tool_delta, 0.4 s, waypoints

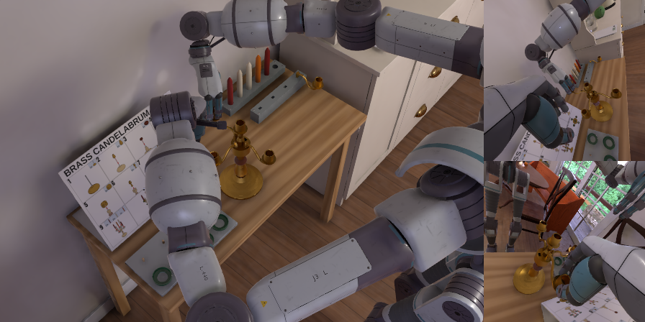R -92 1233 1139, 1 100 -3, 14 -3 -99, 18, tips 22 38 153, 30 78 154, 5 75 154. L -118 1074 894, 1 100 0, -3 0 -100, 37, tips 21 -29 153, 30 -86 154, 6 -87 154. Base. Camera 1485, 0 79 61, 100 1 0

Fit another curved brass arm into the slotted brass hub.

R498501502501503500485t503522493i499483494m500495498 L500500500500500500499t500500500m500499500 B500500500
